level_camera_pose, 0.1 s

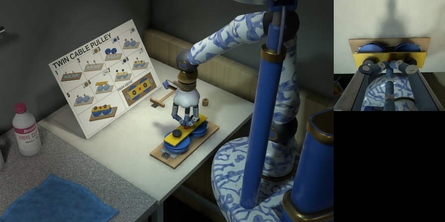R 66 1035 1223, 0 100 0, 94 0 34, 3, tips 0 -9 147, 8 5 147, -8 6 147. Base. Camera 1130, 0 63 78, 100 0 0
R516759556500600500594500534003t500500500i500500500m500500500 B500500500

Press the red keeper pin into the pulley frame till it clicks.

R516757555500600500594500534021t500490500i513509501m492504499
